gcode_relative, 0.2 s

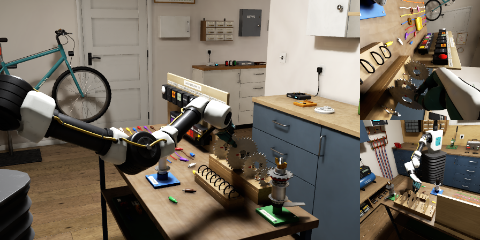R 606 -642 157, 42 -56 -71, 82 57 3, 0, tips 15 43 124, 16 53 125, 6 44 66, -9 40 59, -21 39 53. Base. Camera -687 -718 581, 95 20 -25, 21 -98 1

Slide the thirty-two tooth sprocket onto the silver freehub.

G91 G1 X0.2 Y-0.1 Z16.0
M100 (middle) 0.0 0.0 -1.4
M100 (ring) -0.9 0.9 -0.4
M100 (little) -0.4 0.7 -1.1
